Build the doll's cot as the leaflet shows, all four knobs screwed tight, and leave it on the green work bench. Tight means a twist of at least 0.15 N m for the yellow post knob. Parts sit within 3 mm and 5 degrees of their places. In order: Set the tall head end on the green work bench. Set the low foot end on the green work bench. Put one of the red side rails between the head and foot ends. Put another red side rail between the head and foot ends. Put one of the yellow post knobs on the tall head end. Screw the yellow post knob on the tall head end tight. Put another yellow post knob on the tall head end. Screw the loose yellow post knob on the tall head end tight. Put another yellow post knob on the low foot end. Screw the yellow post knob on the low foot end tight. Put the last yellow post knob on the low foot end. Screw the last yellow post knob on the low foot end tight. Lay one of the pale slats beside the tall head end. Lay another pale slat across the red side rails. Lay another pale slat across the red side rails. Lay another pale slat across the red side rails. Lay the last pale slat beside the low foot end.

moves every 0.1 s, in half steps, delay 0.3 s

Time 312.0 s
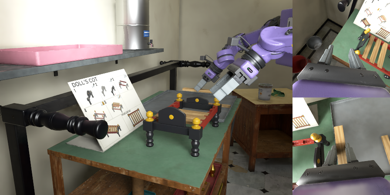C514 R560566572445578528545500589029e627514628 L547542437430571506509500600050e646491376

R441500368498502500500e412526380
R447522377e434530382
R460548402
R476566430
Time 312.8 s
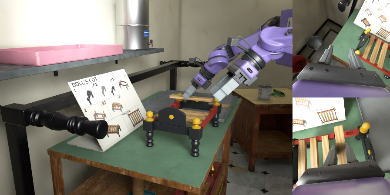C514 R541570530446579529546499589029e601525592 L547542436430571506509500600050e646491376

hold
hold
hold
hold
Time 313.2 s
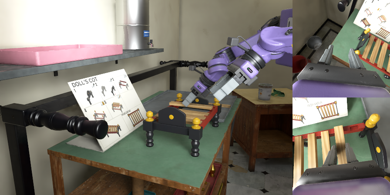C514 R541575529445579528546500589029e602527592 L547542437430571506509500600050e646491376

hold
R500504502502500500500
R500508502
R502514500504500500500
R502518500
R502518500
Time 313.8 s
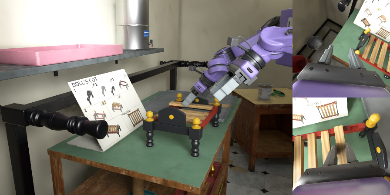C514 R541575530445578529546499589029e602527591 L547542437430571506509500600050e646491376

R500514502
hold
hold
hold
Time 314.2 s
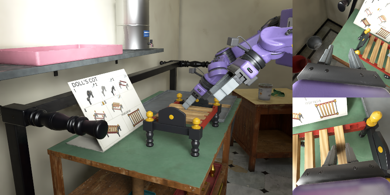C514 R541578529445578530546498589029e603528591 L547542437430571506509500600050e646491376

R500502500500500500511
hold
hold
hold
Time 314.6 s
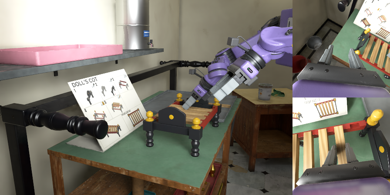C514 R541579530445578530546499589029e603528591 L547542436430571506509500600050e646491376

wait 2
R500484502
R499466506
R504440522
R512424545
R525426577e519462580
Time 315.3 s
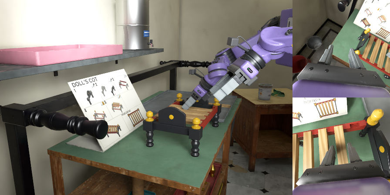C514 R541577530445578530546499589040e602527591 L547542437430571506509500600050e646491376

R539442606e543468602
R551470625500500498500e568476614
R556490633e590478618
R562508636500500498500
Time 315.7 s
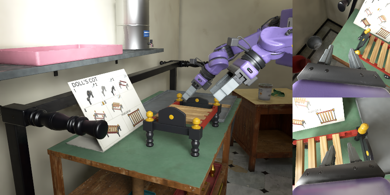C514 R543565539445578529545499589040e605521604 L547542436430571506509500600050e646491376

R562518634500500498500
R565526632
R563532632500500498500
R563536630
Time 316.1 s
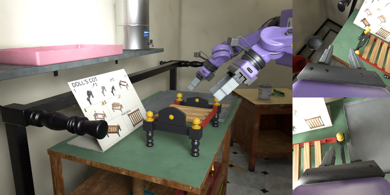C514 R554563563445578528545499589040e623515626 L547542437430571506509500600050e646491376

R565540628
R567544622500498498500
R570548621
R574554615498498500500
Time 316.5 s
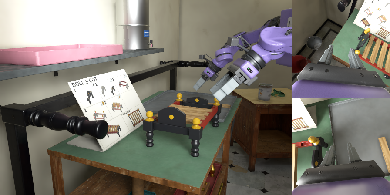C514 R564568585445579528545499589040e640505637 L547542437430571506509500600050e646491376

R579558611
R581564604e543438496
R578568593
R570570576500500498500
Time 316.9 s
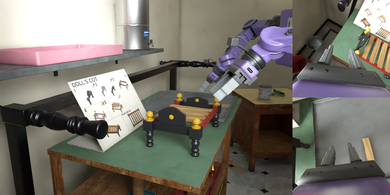C514 R578578610445579527544499590040e660485641 L547542437430571506509500600050e646491376

R557566557
R541552536500500498500
R526536518
R511518507
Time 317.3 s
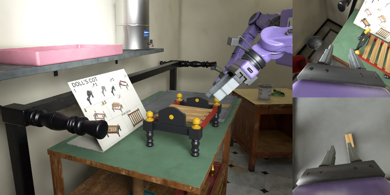C514 R592591627445579527544500590040e663481640 L547542437430571506509500600050e646491376

hold
R500500500
hold
hold
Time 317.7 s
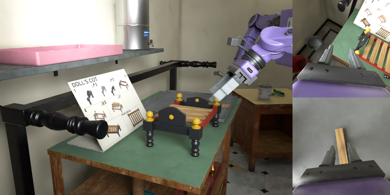C514 R596597630446580527544499590040e663482641 L547542437430571506509500600050e646491376

hold
R500506500
R498512500498498500500
R496522502
R494528501
R494526501
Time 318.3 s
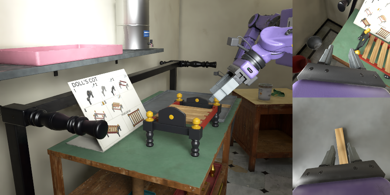C514 R596598630446580527544499590040e662483641 L547542437430571506509500600050e646491376

R496518502
R498510502
R500504500
hold
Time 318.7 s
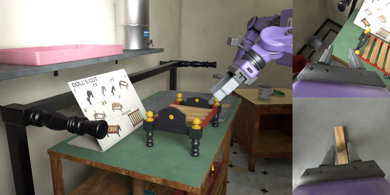C514 R595602630446580526543500590040e661486641 L547542437430571506509500600050e646491376

hold
R500500500500500500460
hold
hold
hold
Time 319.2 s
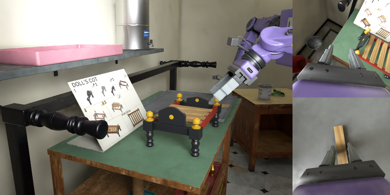C514 R595603631446580526543500590040e660487641 L547542437430571506509500600050e646491376

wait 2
R498488498
R495472493
R480448478
R463428461
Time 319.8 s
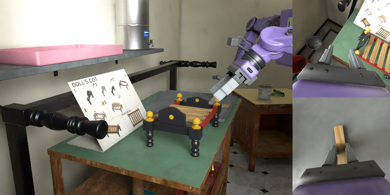C514 R595603630446580526543500590029e660487641 L547542437430571506509500600050e646491376

R444418433500502500500
R432420412
R427426397
R427430391
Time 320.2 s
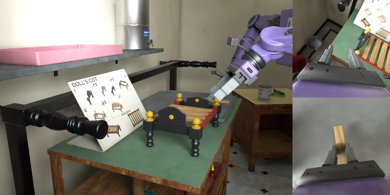C514 R589591624446580526543500590029e663483641 L547542437430571506509500600050e646491376

R428434385
R430438381
R432444380500502500500e409586480
R434448378e401594467
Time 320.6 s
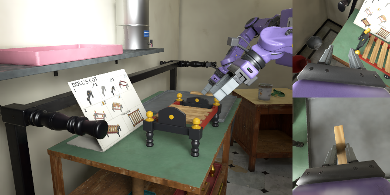C514 R578579607446580526544500590029e658487641 L547542437430571506509500600050e646491376

R437452376
R437456372
R437464370
R439474368500502502500
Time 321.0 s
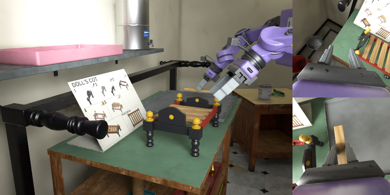C514 R564568581447580527545500590029e638507636 L547542437430571506509500600050e646491376

R443494371
R449514377e411540396
R464542402e444544411
R480560430
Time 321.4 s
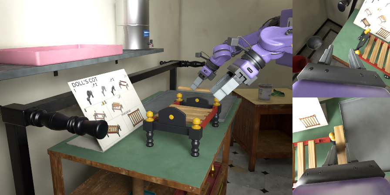C514 R552563557447580528546500589029e615517619 L547542437430571506509500600050e646491376

R493558463498500500500
R499542486
R502524498
hold
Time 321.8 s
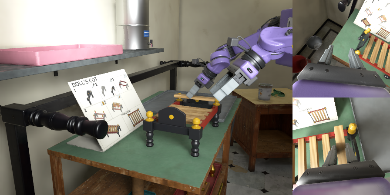C514 R547572542447580528546500589029e607524605 L547542436430571506509500600050e646491376

hold
hold
R500504500
R498508502502500500500
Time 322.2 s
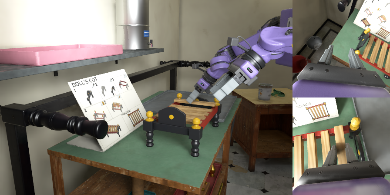C514 R547575542447580527546500589029e608525605 L547542437430571506509500600050e646491376

R498516500
R498520500502498498500
R500520500
R500514500
hold
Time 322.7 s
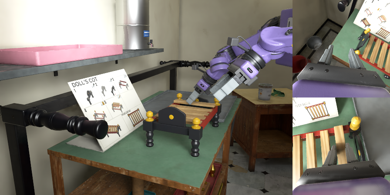C514 R547577542447580528546499589029e608526604 L547542437430571506509500600050e646491376

hold
hold
R500502502500500500511
hold
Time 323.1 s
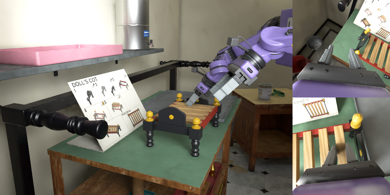C514 R547579542447580528545499589029e608527604 L547542437430571506509500600050e646491376

hold
hold
hold
hold
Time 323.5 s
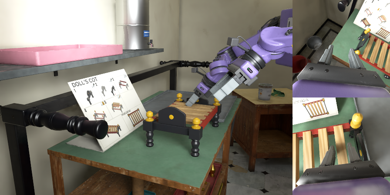C514 R547579542447580528545499589040e609527604 L547542437430571506509500600050e646491376

R500486500
R500468502502498500500
R497438510502492502500
R494412522502482504510
R489392539501470506500e526454567
R485384555501456508500e549452585
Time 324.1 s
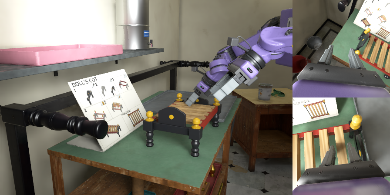C514 R547575542447580528544499590040e608524605 L547542437430571506509500600050e646491376

R482388569503446510500
R481396577501440512500
R482420573501440512500
R484446565499446512500
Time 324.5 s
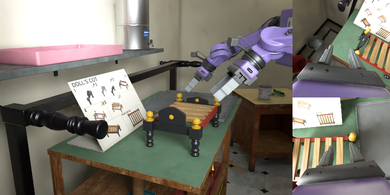C514 R545556550439577516524499597050e615515620 L547542436430571506509500600050e646491376

R488476545499460510500
R494494528497476506500
R497502512
hold
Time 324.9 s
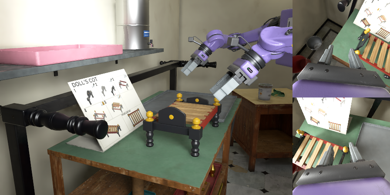C514 R541542563431572493488499599050e632505634 L547542437430571506509500600050e646491376

hold
hold
hold
hold
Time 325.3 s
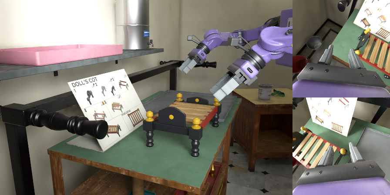C514 R541542565431571487481500598050e634504635 L547542436430571506509500600050e646491376

R500502500
hold
R500502502
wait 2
R500500500
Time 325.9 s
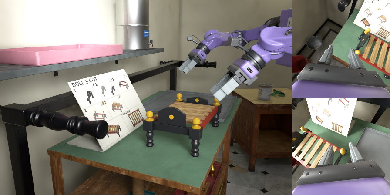C514 R541542565431571487481500598050e634504635 L547542437430571506509500600050e646491376

hold
hold
hold
hold
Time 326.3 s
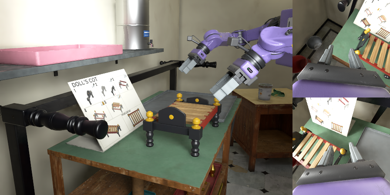C514 R541542565431571487481500598050e635504635 L547542437430571506509500600050e646491376

hold
hold
hold
hold
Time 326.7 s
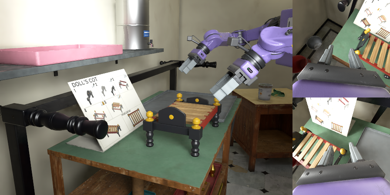C514 R541542565431571487481500598050e635504635 L547542437430571506509500600050e646491376

hold
hold
hold
hold
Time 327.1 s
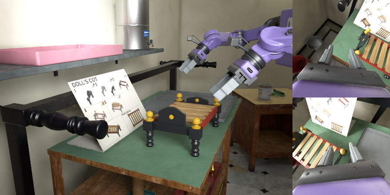C514 R541542565431571487481500598050e635504635 L547542437430571506509500600050e646491376

done
